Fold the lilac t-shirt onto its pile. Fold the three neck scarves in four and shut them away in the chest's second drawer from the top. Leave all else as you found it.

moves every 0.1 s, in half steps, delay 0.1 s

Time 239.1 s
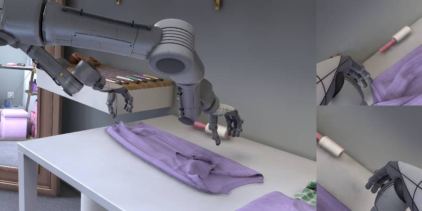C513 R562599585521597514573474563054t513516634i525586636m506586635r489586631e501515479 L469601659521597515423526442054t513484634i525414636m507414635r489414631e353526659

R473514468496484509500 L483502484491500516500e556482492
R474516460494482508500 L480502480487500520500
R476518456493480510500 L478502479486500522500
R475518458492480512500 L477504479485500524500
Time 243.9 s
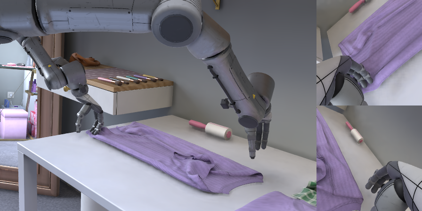C513 R576594542507600504533494594054t513516634i525586636m506586635r489586631e501497463 L439615634480597485423475441053t513484634i525414636m507415635r489414631e352517661

L489510495
Lm500500501
hold
L491508496
L492496494m500499500
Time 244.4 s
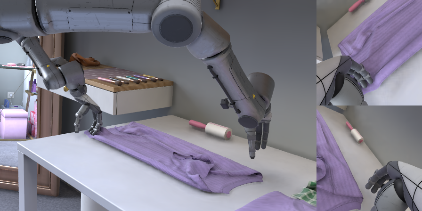C513 R576594542507600504533494594054t513516634i525586636m506586635r489586631e501497463 L438615634480597485423475441053t513484634i525415635m507415635r489414631e352517661

R430538506 L495482491i499501500
L497462488
L500450485502502501500i500499500
L503454484501510498500e542476495
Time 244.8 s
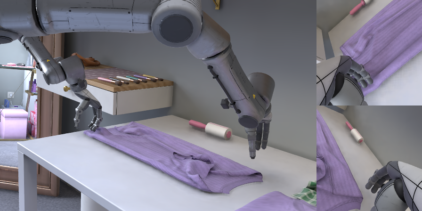C513 R576594542507600504533494594054t513516634i525586636m506586635r489586631e501497463 L438607631479597486423475441053t513484634i524415635m507414635r489414631e352512661

L506464487502518495500
L507470490501522492500
L508476488501526492500
L509478489502530490500
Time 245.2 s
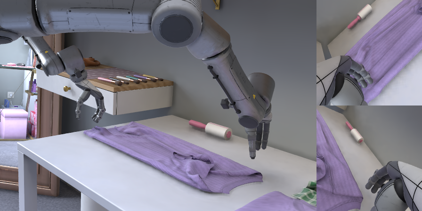C513 R576594542507600504533494594054t513516634i525586636m506586635r489586631e501497463 L441600630483598489415480452053t513484634i525415636m507414635r489414631e350508662

L509480489503530488500
L509480491501530487500
L507482490500528489500
L504486491501522492500
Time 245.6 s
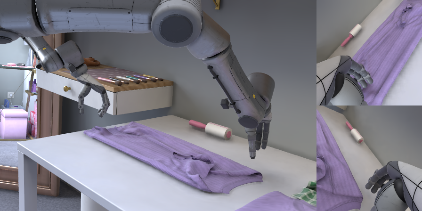C513 R576594542507600504533494594054t513516634i525586636m506586635r489586631e501497463 L444594628490599494404489473053t513484634i525415636m507414635r489414631e347506662

L503490493500516496500
L500498496501508498500
hold
hold
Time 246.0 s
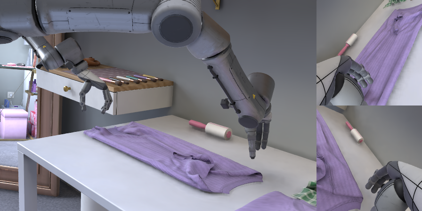C513 R576594542507600504533494594054t513516634i525586636m506586635r489586631e501497463 L446592627493600496402492482053t513484634i525415636m507414635r489414631e345504662

hold
hold
hold
L493508497
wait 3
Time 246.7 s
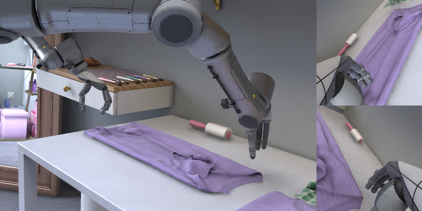C513 R576594542507600504533494594054t513516634i525586636m506586635r489586631e501497463 L446592627493600496402492482053t513484634i525415636m507414635r489414631e345505662

hold
R428538505 B501500501
R427536502 B502499501
R428536501 B503498501
R429534497501496513500 B504498502
R428532494 B505497503
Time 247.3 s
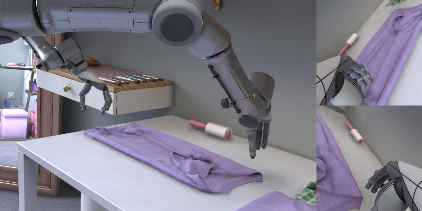C513 R576594542507600504533494594054t513516634i525586636m506586635r489586631e502497463 L446592627493600496402492482053t513484634i525415636m507414635r489414631e346505662

R431532493499496513500 B505496503
R432530491500496511500 B506496504
R432526490500498511500 B507496505
R435524489500498511500 B508495505
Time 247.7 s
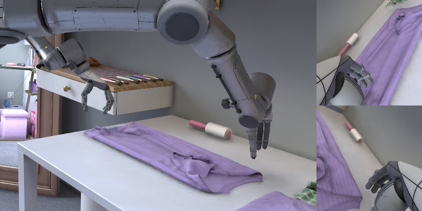C513 R577594541507600505533493594054t513516634i525586636m506586635r489586631e505496460 L448592628493600496402492481053t513484634i525415636m507414635r489414631e347505662

R438522488500498509500 B509495505
R440522482499498508500 B510494505
R444520479499500508500 B511494506
R448516479499500506500 B511494507
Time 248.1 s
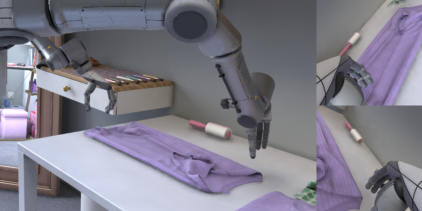C513 R577594541507600504534493594054t513516634i525586636m506586635r489586631e509494457 L450592630493600495402492479053t513484634i525415636m507414635r489414631e349505663

R451514476500500504500 B511493507
R452512474500502504500 B512492507
R456512472500502504500 B513492507
R461510470500502504500 B513492508
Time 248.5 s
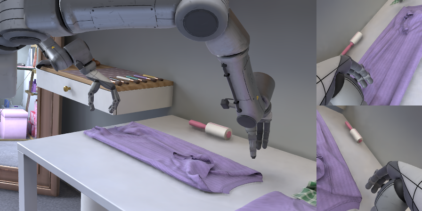C513 R576594542508600505534493594054t513516634i525586636m506586635r489586631e515493453 L453592633493600495403492477053t513484634i525415636m507414635r489414631e352505663

R469510466499504502500 B513492509
R477510468 B513492509
R481512465499504502500 B513492508
R481514470 B513491508
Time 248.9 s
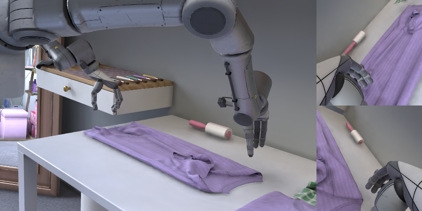C513 R575593543508600505533493594054t513516634i525586636m506586635r489586631e521493451 L456592636494600495403493475053t513484634i525415636m507414635r489414631e356505663

R485514476501504503500 L514508502 B512491508
R486514483499504502500 B512491507
R480508487 B514491508
R471500487500502500500 L499506513498500499500 B516491509
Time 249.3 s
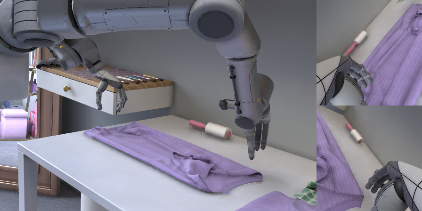C513 R576594540507600505534493594054t513516634i525586636m506586635r489586631e529494453 L461592637493600496404492473053t513484634i525415636m507414635r489414631e363506664

R468498479500504500500 L498502505 B517492509
R469498471500504500500 B516492509
R471496472500502500500 B515492508
R471498472500502500500 B514492508
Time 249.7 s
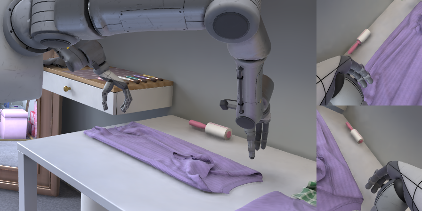C513 R576595542507600505533493594054t513516634i525586636m506586635r489586631e537494451 L465593642493600494405492470053t513484634i525415636m507414635r489414631e367506665

R470498474500504500500 B513492508
R471498476 B513493508
R473498477500502500500 B513493507
R473498477 B512493507
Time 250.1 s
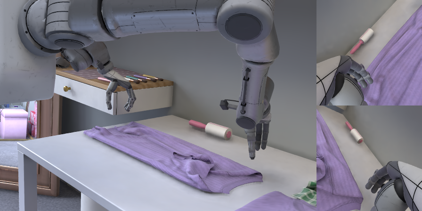C513 R576595542508600505533493594054t513516634i525586636m506586635r489586631e541494449 L468593645494600494406492468053t513484634i525415636m507414635r489414631e369506665

R475498478500502500500 B511493506
R477498479500504500500 B510493506
R478498479 B510494506
R479498482 B509495506
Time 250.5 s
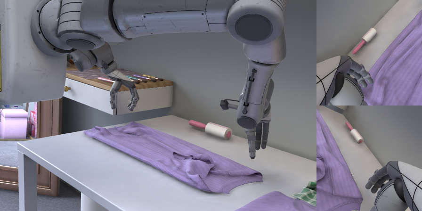C513 R576595542508600505533493594054t513516634i525586636m506586635r489586631e546495448 L471593648494600494406492466053t513484634i525415636m507414635r489414631e371506666

R481498485500502500500 B508495505
R482498486 B507495504
R484498486 B507496504
R488498488 B506497504
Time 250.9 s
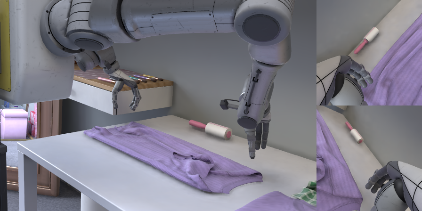C513 R576595543508600505533493594054t513516634i525586636m506586635r489586631e549494447 L473593650494600494407492465053t513484634i525415636m507414635r489414631e373506667

R486500492499502502500 B505497503
R488498492 B504498502
R492498492 B503498502
R494498495 B502499501
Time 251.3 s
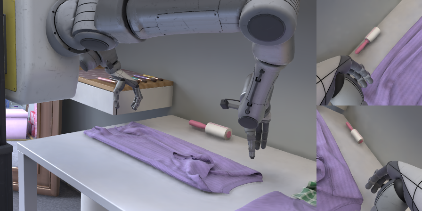C513 R576595543507600505533493594054t513516634i525586636m506586635r489586631e552494447 L475593651494600494407492464053t513484634i525415636m507414635r489414631e374506667

hold
hold
hold
hold
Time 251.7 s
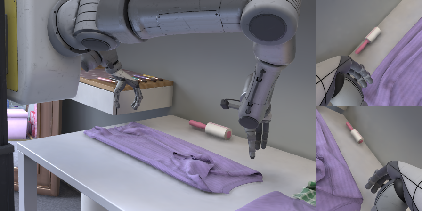C513 R576595543507600505533493594054t513516634i525586636m506586635r489586631e552494447 L475593652494600494407492463053t513484634i525415636m507414635r489414631e375506667

R498498499 L498498499
Re499502502 Le502502501
R498496499 L498496499
Re496506500 Le498506499
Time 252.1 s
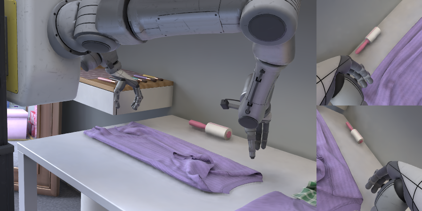C513 R576595543507600505533493594054t513516634i525586636m506586635r489586631e552494447 L475593652494600494407492463053t513484634i525415636m507414635r489414631e375506667

Re496508500 Le498510499
Re494510499 Le498512499
Re494508499 Le499508497
Re492510499 Le499510497
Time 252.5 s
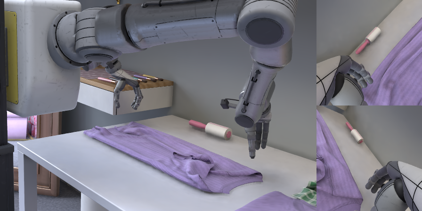C513 R576594543507600505533493594054t513516634i525586636m506586635r489586631e550496446 L475593652494600494407492463053t513484634i525415636m507414635r489414631e373508667

Re493512497 Le497512497
Re493514497 Le497512497
Re492514499 Le499510497
Re491516496 Le497512497
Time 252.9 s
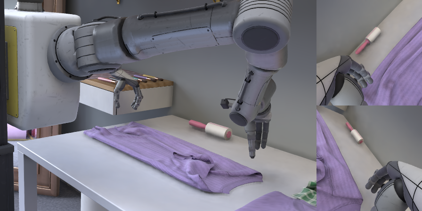C513 R576594543507600505533493594054t513516634i525586636m506586635r489586631e548498444 L475592652494600494407492463053t513484634i525415636m507414635r489414631e372510666

Re491518496 Le497514497
Re491520496 L498500499e498512495
Re491520496 Le500512496
Re495518498 Le499510497
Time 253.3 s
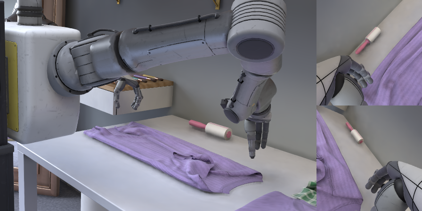C513 R576594543507600505533493594054t513516634i525586636m506586635r489586631e545502442 L475593652494600494407492463053t513484634i525415636m507414635r489414631e371513665

Re497512501 Le501508498
R498500499
Re501506503 Le503506499
hold
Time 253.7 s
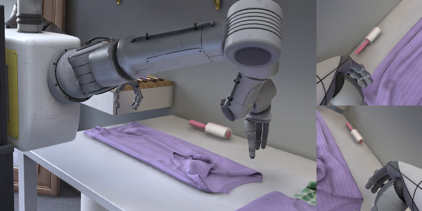C513 R576594543507600505533493594054t513516634i525586636m506586635r489586631e544505441 L475592652494600494407492463053t513484634i525415636m507414635r489414631e370514665

hold
hold
hold
R499498502500496500500t500503500i500497500m500497500r500497500 L505500483500506500500t500497500i500503500m500503500r500503500
R500500504500492500500t501505500i500495500m500495500r500495500 L516500463501514498500t501495500i500505500m500505500r500505500
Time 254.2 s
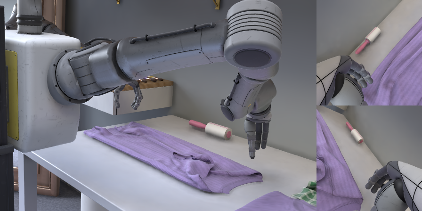C513 R576595543507600505533493594054t513516634i525586636m506586635r489586631e543506441 L475592652494600494407492463053t513484634i525415636m507414635r489414631e370515665

R501500507497488501500t501505500i500495500m500495500r500495500 L528498442502522496500i500505500m500505500r500505500
R503500508497486503500t501504500i500495500m500495500r500495500e512492523 L535498426502528496500t501496500i500505500m500505500r500505500
R502500510497484501500t501504500i500496500m500495500r500496500 L539498421502530496500t501496500i500504500m500504500r500504500
R502502510497482501500t500501500i500499500m500499500r500497500 L539498421500530496500m500503500e562500499
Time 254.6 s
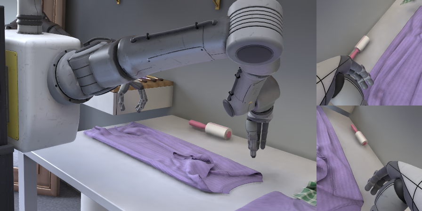C513 R577595544505600504525495597043t514521634i525580636m506580635r489581631e545504443 L481592640495600496403494478043t514479634i525421636m506420635r489419631e377516665

R504500511497484501500t500508499i500495499m500498499 L538498420500530496500t500494499i500505499e563498497
R502500510497484501500t500501500i500499500m500499500e510488531 L538496420502530496500t500501500i500501500e566506499
R503500508497484501500t500502500i500498500e513492530 L538496420500530496500t500498500i500501500m500501500e566508494
R503500508497484503500t500498500i500501500 L538498420500530496500t500501500i500498500m500500501
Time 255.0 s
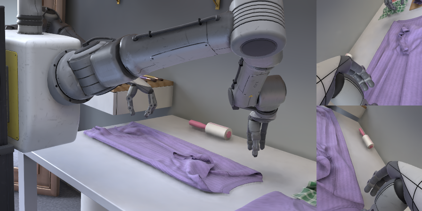C513 R578596547504600503512497599034t515526634i525576635m506577635r489578631e547501449 L490592623496600499400496501034t515474633i525425635m506423635r489422631e391516665

R502498510497484503500t500499500 L538498420502530496500m500500501
R501500512497482501500i500501500 L537498422500530496500t500501500m500499500
R501500512497482501500 L539498423500528496500m500500499
R500500511497484503500 L539502423499526497500
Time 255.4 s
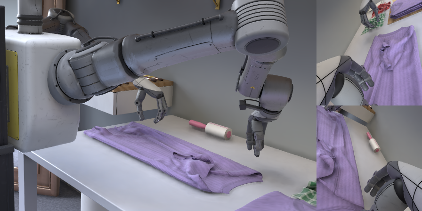C513 R579596549502600502499498600035t514525634i525577635m506577635r489578631e549501454 L499592605499600500403499524036t514475634i525423635m506423636r489422631e406517663

R500502509497484503500 L539506423499524497500e576502472
R500504509499482502500 L540508424501522498500
R498506510500482500500 L540510424501520498500
R496510509500484500500 L540510424498518499500
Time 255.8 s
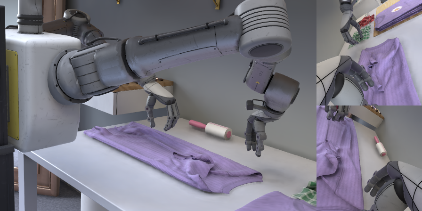C513 R580597551500600500486500599036t514525634i525577635m506577635r489578631e552503458 L509594588499600500409499542036t514475634i525423635m506423635r489422631e424517657

R496510509500484500500 L540512426498518499500
R496510509500484500500 L540512426499520497500
R496510509498482499500 L540510424499520497500e570500446
R498510510500482500500 L540510424501518498500e566500444
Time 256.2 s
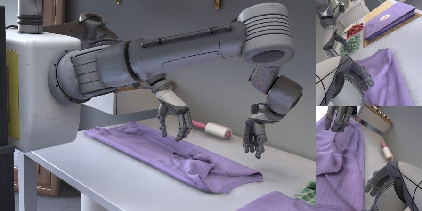C513 R579600553500600500473500596036t514525634i525577635m506577635r489578631e554506462 L518597571499600500416499555036t514475634i525423635m506423635r489422631e439520647

R498510510500484500500 L540510426500518500500e564504441
R496510509500484500500 L542510425498520499500e561502437
R496510509500484500500 L542510425499520497500e559500432
R496510509500482500500 L540510426499518497500e556502429
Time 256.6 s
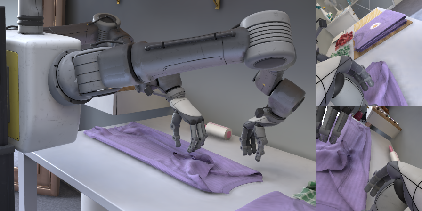C513 R579603555500600500461500592036t514525634i525577635m506577635r489578631e556510466 L528599554499600500426499567036t514475634i525423635m506423635r489422631e454519634

R495512511500482500500 L539516428499516497500
R496510509500484500500 L538522434501512498500
R497508507500488500500 L530524448501506498500
R498504505501490498500 L519522467499502497500
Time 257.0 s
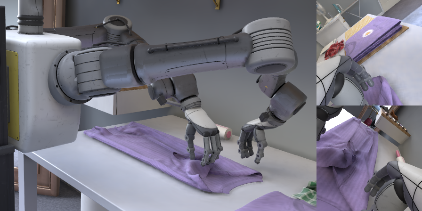C513 R579606557500600500449499586036t514525634i525577635m506577635r489578631e558513470 L538604538499600500435499576036t514475634i525423635m506423635r489422631e466520618

L507514485
hold
L497498501
hold
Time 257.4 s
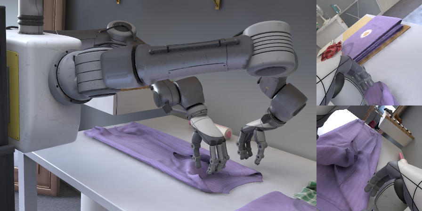C513 R579607558500600501445499584036t514525634i525577635m506577635r489578631e559514472 L541607534500600500435500576036t514475634i525423635m506423635r489422631e468524614

hold
hold
L497496501
R497494501498500499500 L497492503
hold
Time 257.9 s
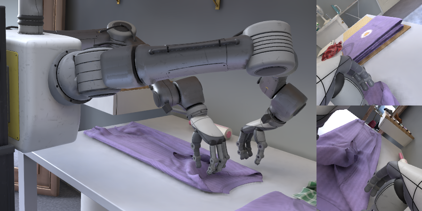C513 R579607558500600501445500584036t514525634i525577635m506577635r489578631e559514472 L541607534500600500435500576036t514475634i525423635m506423635r489422631e468524614

L497496501
hold
hold
R499504497 L498502495
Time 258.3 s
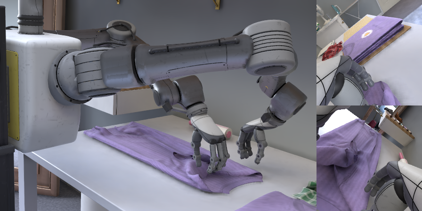C513 R579606558500600500445500584036t514525634i525577635m506577635r489578631e559514472 L541606534500600500435500576036t514475634i525423635m506423635r489422631e468524614

R503508497 L500508489
R508514497 L505514485
R508520497 L506518481
R505524498e506514516 L504522482
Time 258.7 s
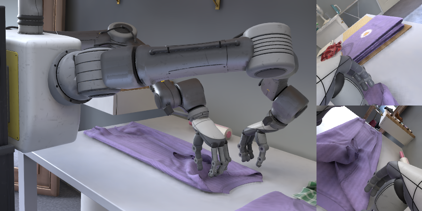C513 R581609558500600500445500584036t514525634i525577635m506577635r489578631e559515473 L542609532500600500435500576036t514475634i525423635m506423635r489422631e469525612

R501524498e506514516 L503524488
R498524499e505516513 L498526495
R498524499 L496528498
R498518499500500500500 L497524501e503514493
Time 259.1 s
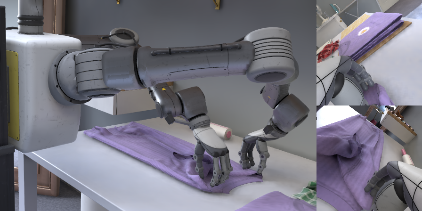C513 R581615557500600500445500584036t514525634i525577635m506577635r489578631e560518475 L543615530500600500435500576036t514475634i525423635m506423635r489422631e471530609

R496512500 L497516501e503506493
L496506498r500501500e502506495
R496502498 Lt500496500i500502500m500501500r500505500e501506498
Rm500501500 Lt500491499i500504500m500502500r500505500
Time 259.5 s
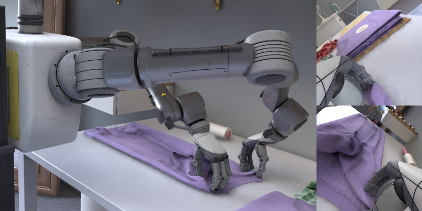C513 R581618557500600500445500584035t514525634i525577635m506576635r489578631e561519475 L543618530500600500435500576036t514475634i525423635m506423635r489423631e471532608

R498500499 Lt500491498i500505499m500503499r500504500
Lt500495499r500503500
R497500501t500503500i500497500m500497500r500496500 L497498501t501486496i499509498m500506499r500503500
R497500503t501504500i500496500r500495500 L495498502t502474491i498515496m500509498
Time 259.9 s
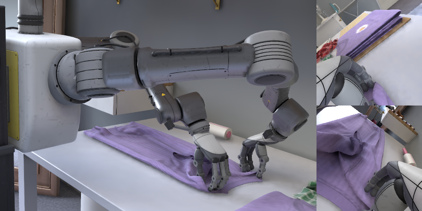C513 R581618557500600500445500584035t514525634i525577635m506576635r489578631e561519475 L543618530500600500435500576024t516467632i525429634m506426634r489428631e471532608

R494500504i500496500m500496501r500495500 L494498504t503468486i498518494m500511497r500502500
R493500506t501503500i500495500m500497501r500495500 L493498506t502477489i499515495m500510497r500504500
R493500506t500503500i500496500m500496500r500495500 L493498506t500484492i499514495m500507498r500505500
R494500504t500503500i500496500m500496500r500495500 L491498505t500485492i498515494m500505499r500505500
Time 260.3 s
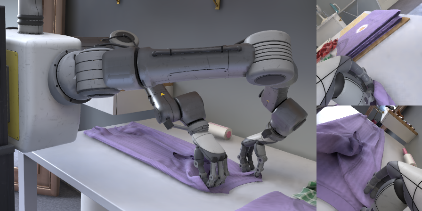C513 R581618558500600500445500584025t515529634i525571635m506571635r489571631e561519476 L542618531500600500435500576000t520446626i525438633m506439631r489432631e471532609

R494500504t500503500i500496500m500496500r500495500 L494498504t501484492i497517494m500505500r500505500
R494500504t501503500i500496500m500497501r500495500 L494498504t501482491i497518493m499505500r500504500
R494500504t501504500i500496500m500497501r500495500 L493498506t501482490i498519492m499505499r500504500
R494500504i500496500m500496500r500495500 L491498505t501481489i498521491m500505498r500504500
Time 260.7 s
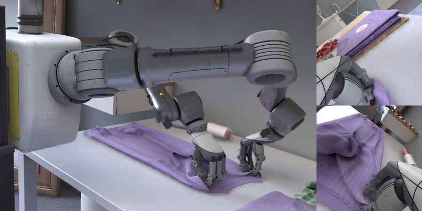C513 R580618559500600500445500584017t516533634i525566635m506566635r489564631e561519477 L541618532500600500435500576000t520445627i524438634m506444631r489438631e470532611

R494500504t501504500i500496500m500496500r500495500 L492498503t501481490m500504499
R496500505i500496500m500496500r500495500 L494498504t501482490i492518493r500503500
R496500505t501504500i500496500m500497501r500495500 L494500504t501484491i491514494m500503499r500503500
R494500504t501504500i500496500m500497501r500495500 L494500504t496517509i496500502m501494505r500503500
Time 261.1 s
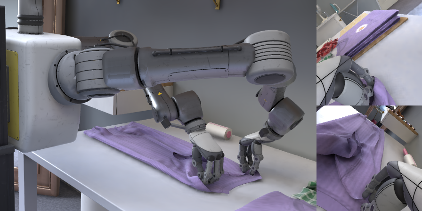C513 R579618561500600500445500584008t516536634i524561635m506561635r489558631e561519477 L540618533500600500435500576000t521441626i528440635m506448630r489442631e470532612

Rt501504500i500496500m500496500r500495500 Lt497513507i499505500m501496505r500505500
Rt501504500i500495500m500496500r500496500 Lt497511507i499507500m500498504r500505500
R498498499t501505500i500495500m500496500 L498498499t499506504i499509499m500503502
Rt501506500i500495499m500495500 Lt499502502i499509498m500504501
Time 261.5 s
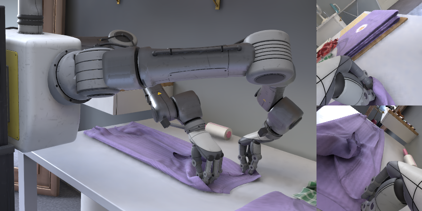C513 R579618561500600500445500584001t517539635i525556636m506557635r489552632e561519478 L540618533500600500435500576000t519449633i526440637m506446635r489448632e469532613

Rt501507500i500496499m500495500 Lt500496499i497510497m500502499
Rt501506498m500498499 Lt502479491i495519493m500506496
Rt501509497i499495498m500497498 Lt504465480i492526487m499510493
Rt502515496i498491497m499495498 Lt505462477i491527486m499511493
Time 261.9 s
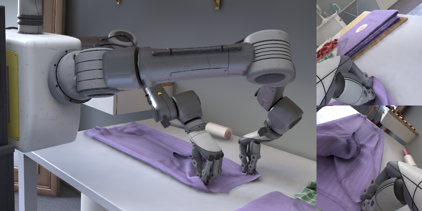C513 R579617561500600500445500584000t517539636i526554636m507556636r489552631e561519478 L540618533500600500435500576000t519448633i529444636m507449635r489449631e469532612

Rt502520493i497490496m499494497 Lt504466479i489523488m498510494r500499500
R498498499t501509496i499500499m500503499r499509501 Lt500485491i494514494m500495501r499490501
R498498499t498490499i501520503m500514500r499523502 L497496501t496517501i498494499m502472506r499474503
R499494497502500501500t496478499i500527500m500525500r500527501 L500494500502500501500t494534503i497474500m501463507r500474500
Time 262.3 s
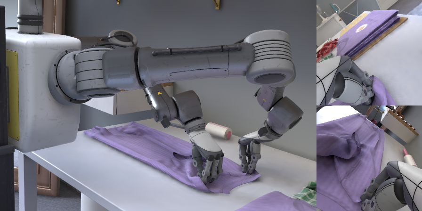C513 R579617561500600500445500584000t517541635i526555636m506558635r488557632e561519478 L540618533500600500435500576000t520444631i529442637m506454630r489443632e469532612

R497492497t496476500i499524500m500522500r500523499 L500492500i498477500m501468505
R496492498502500501500i498520496m500520498 L501490498504500502500t496525502i499482499m499484500r500491498
R496492500502500501500t499495500i499508499m500508500 L500490500i498494499r500493499
R496492498502500501500t500499500i500502500m500502500 L500490500502500501500
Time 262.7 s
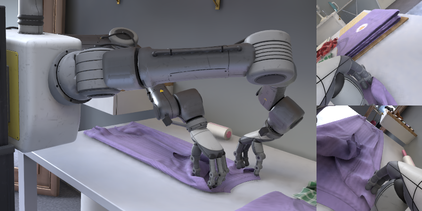C513 R579616561499600502445498583051t513518634i524585635m506585634r488584632e561519476 L541616533499600502435498576045t514479635i526417636m507417636r489419632e470530611

R497492497502500501500m500498501 L500490500502500501500r500498500
R497492497501500503500i500498500m500498500 L500492500504500502500
R496492498501500503500i500499500 L500492500
R498492499504500502500 L500492500502500501500
